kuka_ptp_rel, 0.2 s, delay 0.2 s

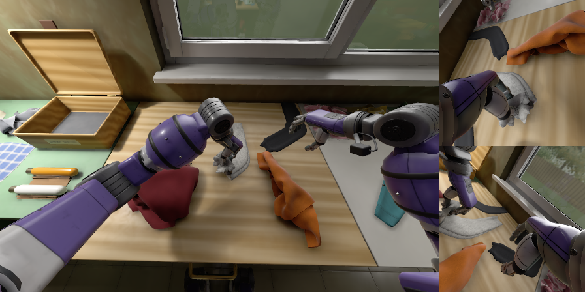R joints 31 46 6 124 59 -74 -4, 470 -263 932, 15 8 -98, 87 46 18, 55, tips 15 12 124, 21 82 126, 4 82 125, -12 82 122. L joints 71 14 -56 101 43 -95 13, 440 -23 837, -23 27 -94, -60 72 35, 2, tips 14 -34 125, 21 -51 126, 4 -50 125, -12 -47 122. Torso joints 420. Base. Head 0 53. Camera 165 0 1293, 61 0 -79, 0 -100 0

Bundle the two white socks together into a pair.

R: GRIP(55.6)
L: PTP_REL {A1 4.92, A2 -2.55, A3 -4.37, A4 -7.16, A5 3.89, A6 0.04, A7 1.51}
L: GRIP(0.0)
